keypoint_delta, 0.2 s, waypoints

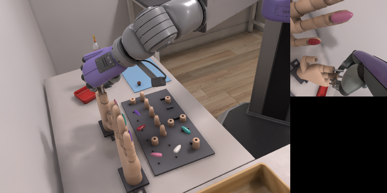R -150 357 515, -25 76 59, -92 0 -39, 0, tips 15 33 122, 16 63 122, 7 32 70, -8 28 65, -17 31 57. Base. Camera 1312, -7 61 79, 99 11 0

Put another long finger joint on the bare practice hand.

R499500500507500502496500498t500494499i500505500m500500500r500500498l500500501 B500500500
